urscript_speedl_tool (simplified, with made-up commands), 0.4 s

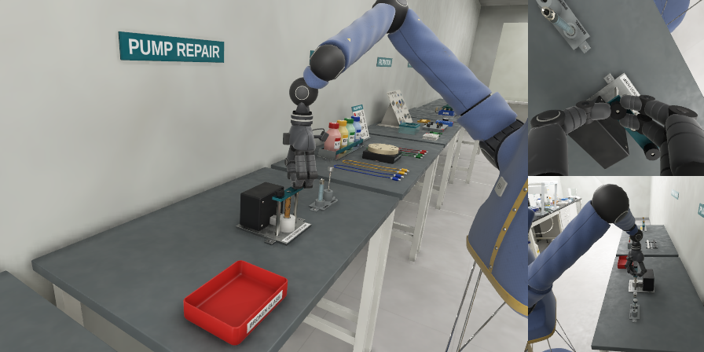R 111 343 972, 0 100 -1, 28 -1 -96, 12, tips 0 -18 158, 15 15 160, -15 16 160. Camera 1289, 1 31 95, 100 -4 0

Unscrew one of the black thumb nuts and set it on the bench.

speedl(in_tool([-0.005, 0.001, 0.000, 0.00, -0.01, -1.89]), a=5)
rq_move(255)
set_thumb([0.000, 0.000, 0.000])
set_index([0.000, 0.000, 0.000])
set_middle([0.000, 0.000, 0.000])
